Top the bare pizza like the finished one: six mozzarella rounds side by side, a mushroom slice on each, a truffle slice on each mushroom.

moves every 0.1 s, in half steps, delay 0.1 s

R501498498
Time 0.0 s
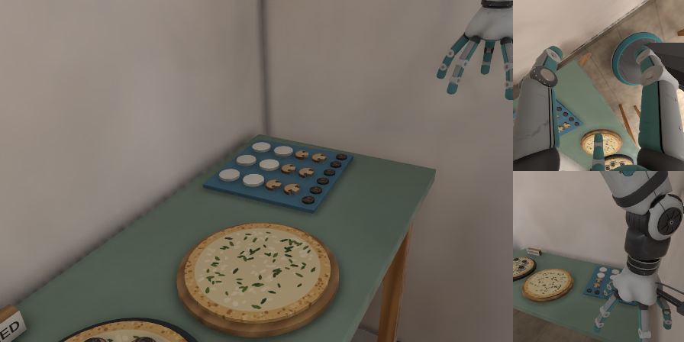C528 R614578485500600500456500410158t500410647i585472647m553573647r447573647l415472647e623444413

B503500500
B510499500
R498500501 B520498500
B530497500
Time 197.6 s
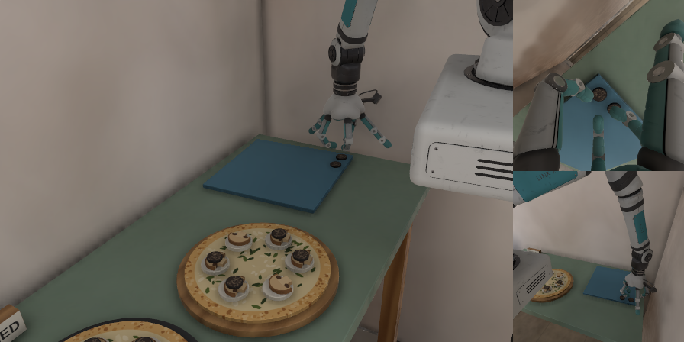C528 R549634527500600499446499416036t500474632i612464630m515521632r485521632l391465633e564484477

hold
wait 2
R499498496
R498498494
hold
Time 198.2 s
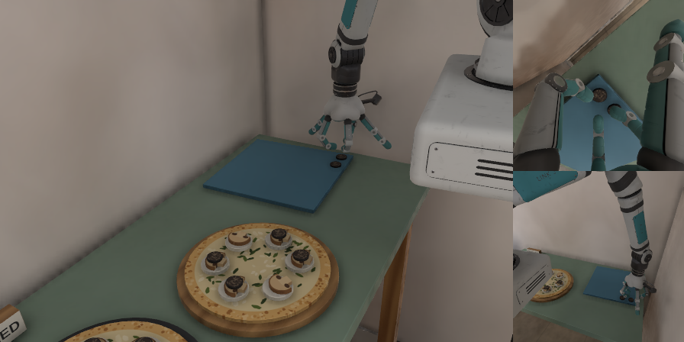C528 R549634527500600500446500416036t500474632i612464630m515521632r485521632l391465633e564484477

hold
hold
R499516496500496500500
R498532494500492500500
R498532494500492500500
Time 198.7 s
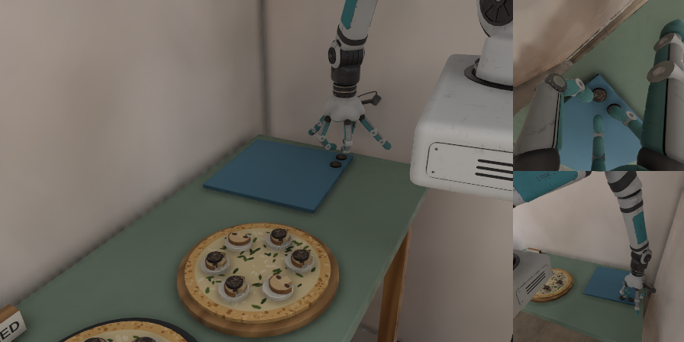C528 R549636527500600500447500415036t500474632i612464630m515521632r485521632l391465633e563485477

R501524496
R501518498
R501514498
R499506498
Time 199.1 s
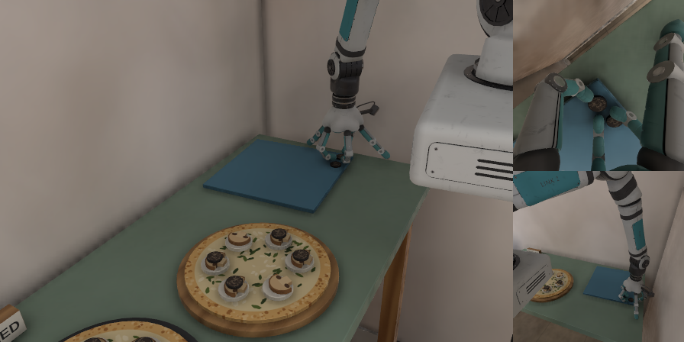C528 R549642526500600499450499414036t500474632i612464630m515521632r485521632l391465633e563490479

hold
hold
Rt500503501i501499499m498498501r501498501
Rt500506501m496495501r503495501
Rt500509501m494492501r505492501
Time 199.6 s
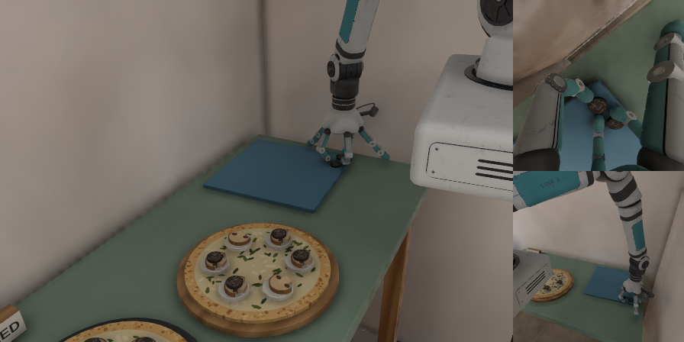C528 R548643526500600500450500414034t500475632i612464630m515520632r485520632l391465633e563491479

Rt500499500m500499500r500499500
Rt500500499i499501501m499499500r501499500l497499497
Rt500501499m499499499r501499499l498499498
hold
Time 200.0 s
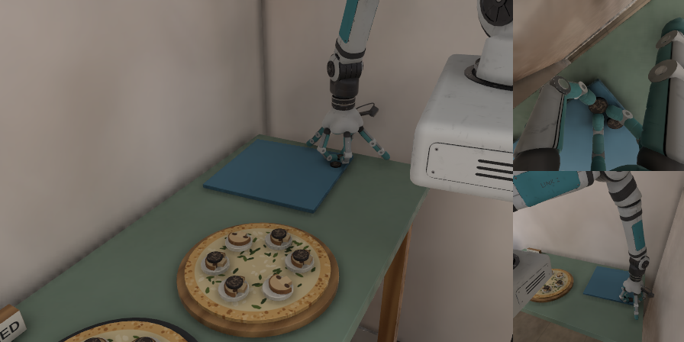C528 R548643526500600500450500414024t500480632i611464631m512516632r488516632l391465633e562491479

Ri498500501
Ri498500502
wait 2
R501498498i500500499
hold
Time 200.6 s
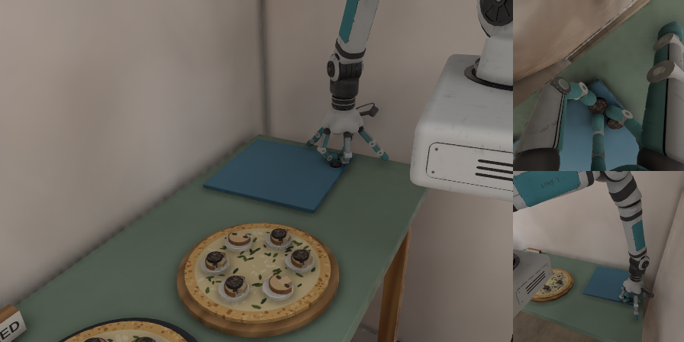C528 R548643526500600500450500414023t500481632i610464632m512516632r488515632l392465633e562490479

R501496498
Rl498500498
R501496498
R501496498
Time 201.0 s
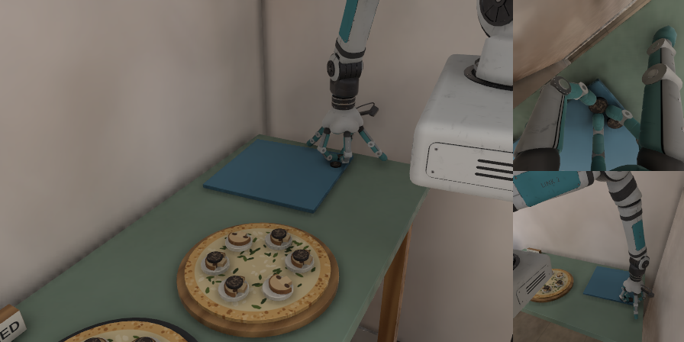C528 R548642526500600500450500414023t500481632i606465635m511516632r488515632l392465633e563490479

R501494498
hold
R501496498
R501496498
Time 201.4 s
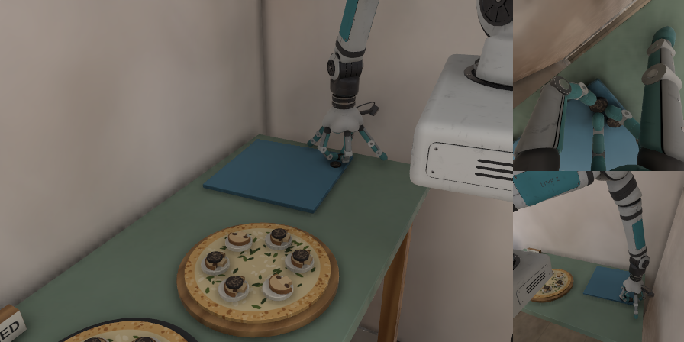C528 R548642526500600500450500414022t500481632i606465635m511515632r489515632l393466635e563490479

hold
R501496498
R499496498
R499494498
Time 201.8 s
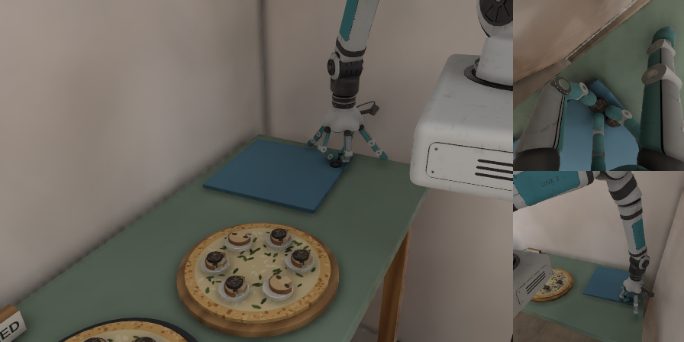C528 R549641526500600500450500414022t500481632i606465635m511515632r489515632l393466635e563489479

hold
R501494498
R501494498
R501492498
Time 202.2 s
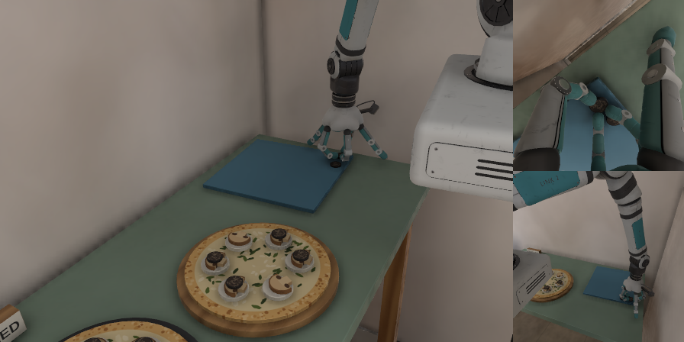C528 R548641526500600500450500414022t500481632i606465635m511515632r489515632l393466635e563489479

R501488498
R501482498
R501478498
R500480500
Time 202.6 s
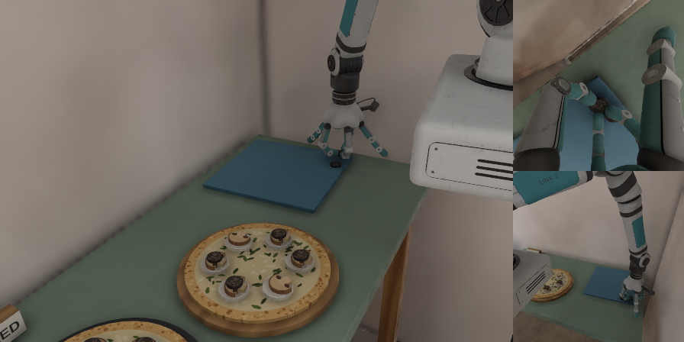C528 R549638526500600500450500414022t500481632i606465635m511515632r489515632l393466635e563487478

R499488498
R501496498
hold
hold
hold
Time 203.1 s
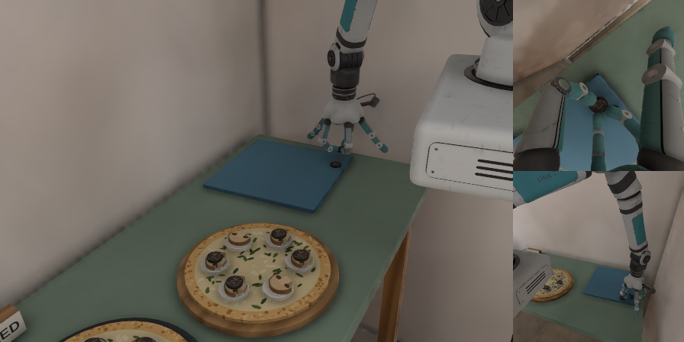C528 R549636526500600500450500414022t500481632i606465635m511515632r489515632l393466635e563485477

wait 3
R499486496
R496474493
R488464480
R480460466
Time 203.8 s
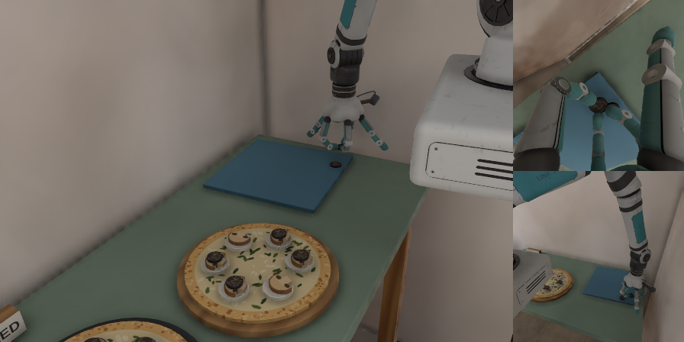C528 R548633526500600500450500414022t500481632i606465635m511515632r489515632l393466635e563483476

R467462449
R457468435
R447474423
R443480416
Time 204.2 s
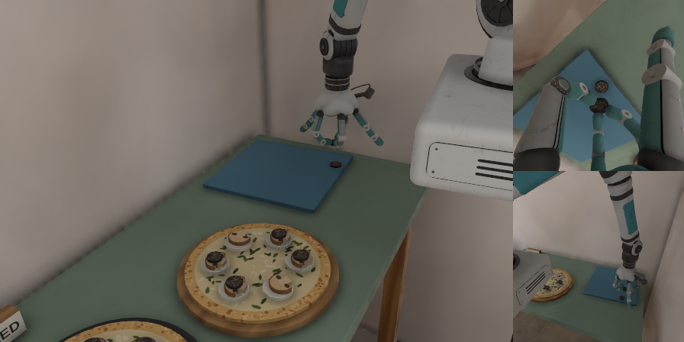C528 R541626516500600500450500414022t500481632i606465635m511515632r489515632l393466635e559474469

R442486412
R442488412
R443492414
R441494415
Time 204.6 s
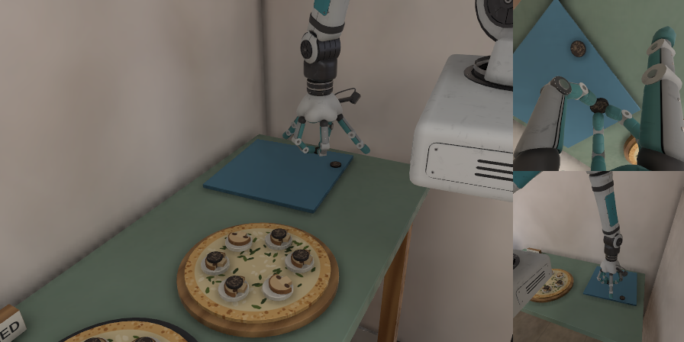C528 R528623497500600500450500414022t500481632i606465635m511515632r489515632l393466635e551468460

R441496415
R441496415
R443498414
R443500414
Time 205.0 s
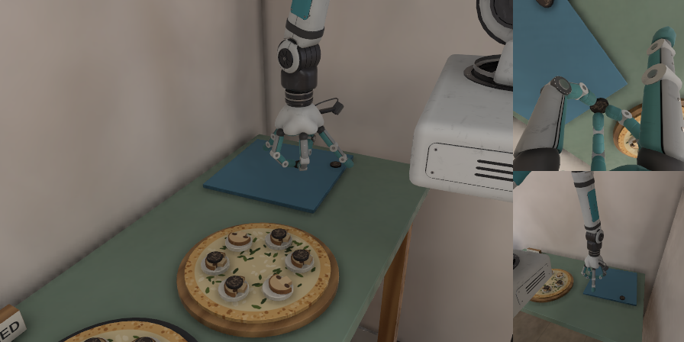C528 R513622476500600500450500414022t500481632i606465635m511515632r489515632l393466635e539465447

R443502414
R443504414
R443506414
R443508416
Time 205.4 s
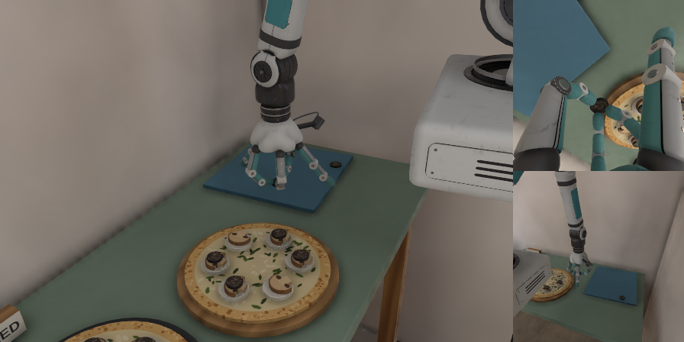C528 R502623460500600500450500414022t500481632i606465635m511515632r489515632l393466635e532465439

R443512416
R444516418
R452522430
R464526446
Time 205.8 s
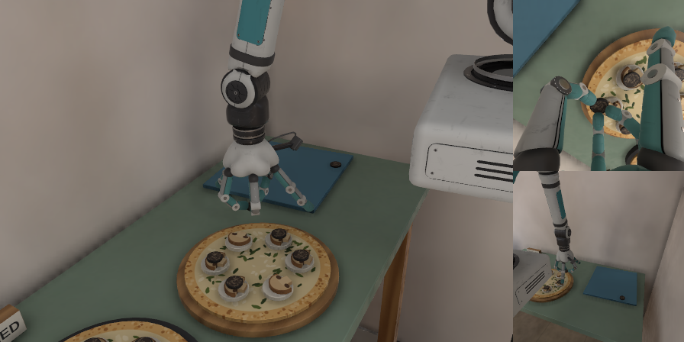C528 R488626439500600500450500414022t500481632i606465635m511515632r489515632l393466635e520469425

R475526463
R486526479
R495522491
R499514496
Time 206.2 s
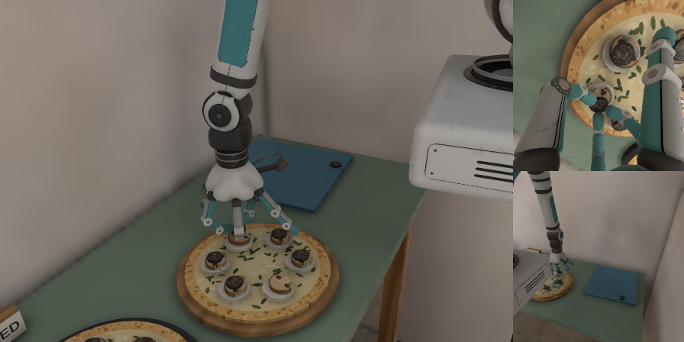C528 R483632432500600500450500414022t500481632i606465635m511515632r489515632l393466635e516473422

R502508499
R502504501
hold
hold
